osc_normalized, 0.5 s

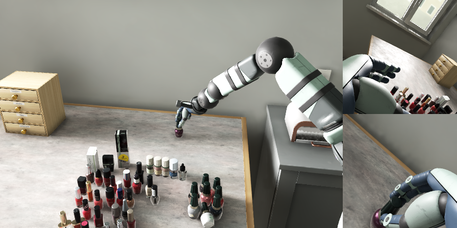R 542 -582 63, 39 3 -92, 27 -96 8, 20, tips 13 22 105, 20 56 105, 5 54 106, -8 34 55. L 536 96 229, 21 -96 -15, -97 -22 4, 81, tips 13 10 103, 18 -89 104, 3 -89 105, -11 -90 102. Camera 401 441 665, 15 -86 -48, -99 -17 0

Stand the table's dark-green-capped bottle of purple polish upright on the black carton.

[0.000, 0.000, 0.000, 0.000, 0.000, 0.000, 0.99, 0.001, 0.032, -0.010, 0.001, -0.016, -0.005, 0.000, -0.019, -0.008, 0.000, 0.000, 0.000, 0.000, 0.000, 0.000, 0.000, 0.000, 0.000, -1.00, 0.000, 0.000, 0.000, 0.000, 0.000, 0.000, 0.000, 0.000, 0.000, 0.000, 0.000, 0.000]
